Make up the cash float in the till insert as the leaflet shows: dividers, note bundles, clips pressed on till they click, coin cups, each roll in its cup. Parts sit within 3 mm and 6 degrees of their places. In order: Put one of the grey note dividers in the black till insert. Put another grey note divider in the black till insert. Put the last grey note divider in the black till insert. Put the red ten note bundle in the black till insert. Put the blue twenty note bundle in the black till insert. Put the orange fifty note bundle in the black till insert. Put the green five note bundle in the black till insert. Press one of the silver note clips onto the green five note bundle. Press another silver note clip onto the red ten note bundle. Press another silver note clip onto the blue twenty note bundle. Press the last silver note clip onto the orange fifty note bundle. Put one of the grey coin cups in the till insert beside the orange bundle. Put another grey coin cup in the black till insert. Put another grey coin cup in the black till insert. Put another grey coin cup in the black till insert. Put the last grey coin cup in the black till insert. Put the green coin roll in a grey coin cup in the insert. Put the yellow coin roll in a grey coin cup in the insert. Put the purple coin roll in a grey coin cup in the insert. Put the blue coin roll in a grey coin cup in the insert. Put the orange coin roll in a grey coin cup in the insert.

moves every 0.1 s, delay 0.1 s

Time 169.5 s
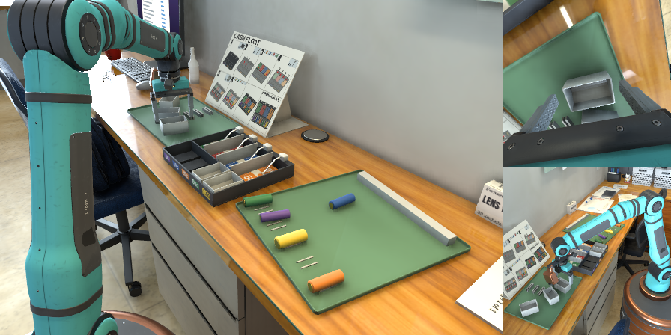C530 R436624549500600500408500462104

R499506498
hold
hold
hold
R500498499500500500460
R500499499500500500460
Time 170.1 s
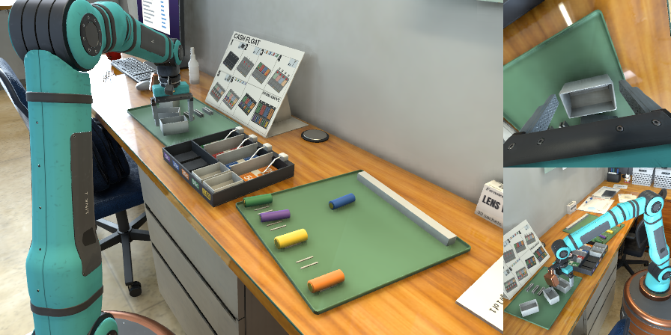C530 R436627548500600500408500461104

R500499499500500500460
R500499499500500500490
R500499499500500500490
R499499499500500500490
R499494499
R499486499
R500473499
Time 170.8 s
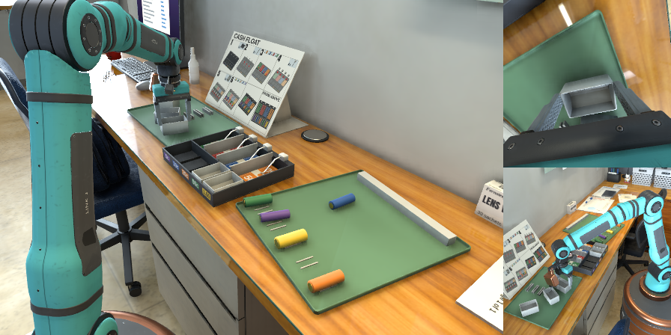C530 R436626548500600500408500461087

R500461498
R503459492500499500500
R507465482500498500500
R514478467501497499500
R521488450501496498500
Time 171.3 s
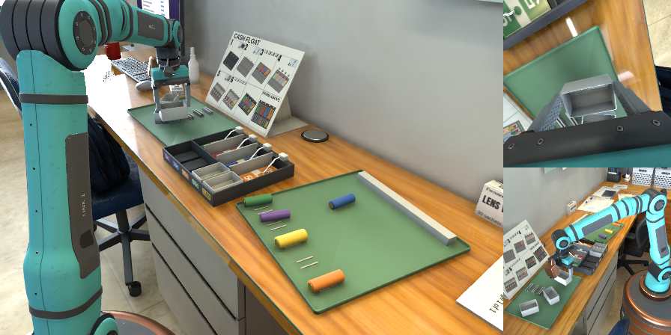C530 R437612545500600500408500460087

R527495437501495498500
R531498430501494498500
R532499428500494498500
R532498427500494498500
R531498427500494498500
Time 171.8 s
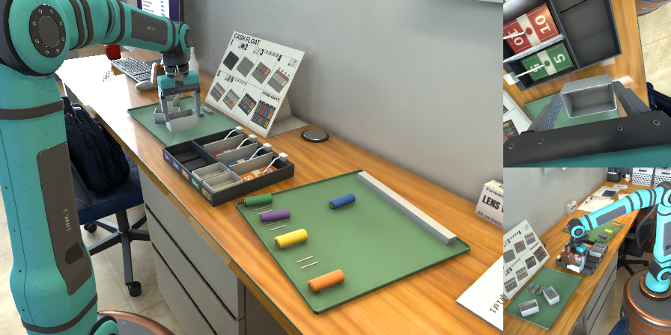C530 R450611517502600502412503452087

R531498427501494498500
R530499429501494498500
R529499432501494498500
R525500442500495498500
R519502456500497498500
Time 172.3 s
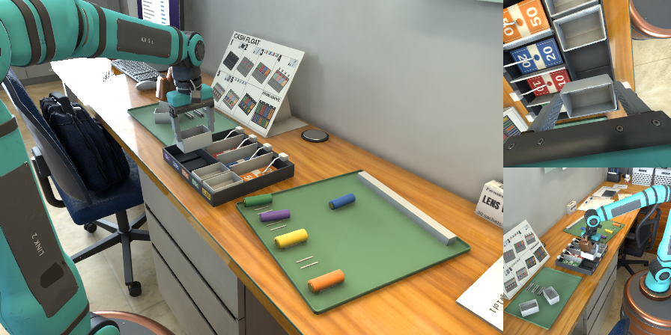C530 R464611486504600504417506444087

R512506472
R506510486499499499500
R502509495
hold
R499501499
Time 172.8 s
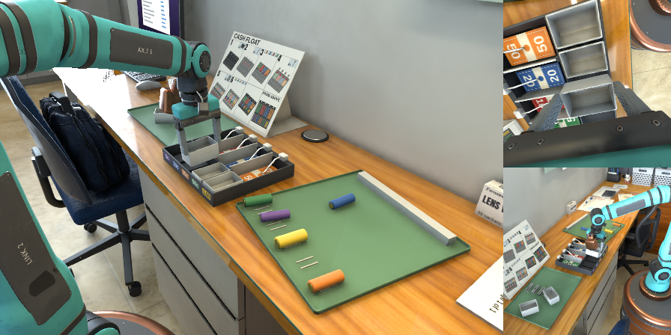C530 R469614476506600503419507442087

R500499499501500500500
hold
hold
R499502499
R499505500
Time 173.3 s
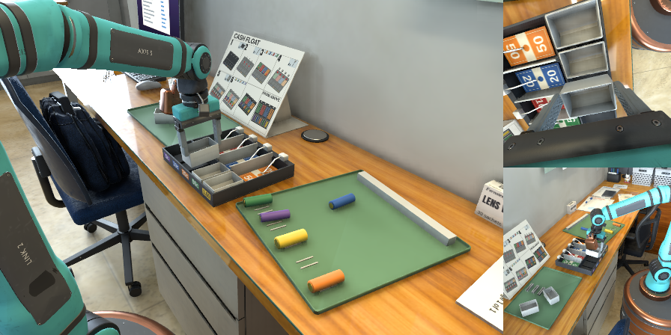C530 R469614476506600504419507442087

R499508500
R499508500
R498506498
R498504497
R499505498498500501500
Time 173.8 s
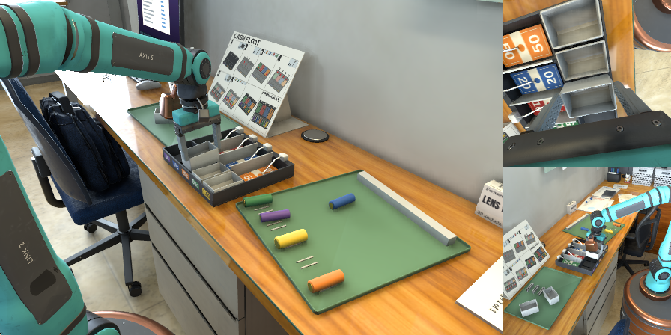C530 R469618476506600504419507442087

R501507499496500503500
R501512501494500503500
R501514501494500502500
R500513500495500500500
R499509499
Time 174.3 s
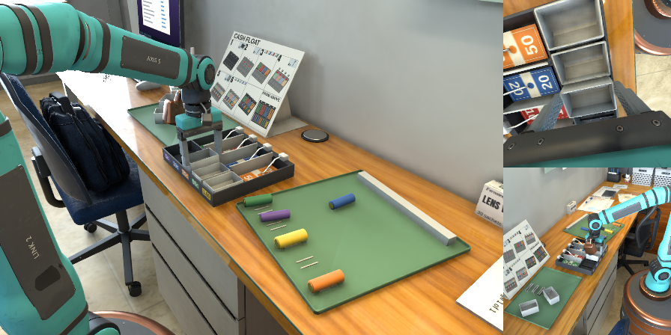C530 R469623476503600497419501442087

R499504500
R498501501501500500500
R499501500502500501500
R500503499503500502500
R500505498504500503500
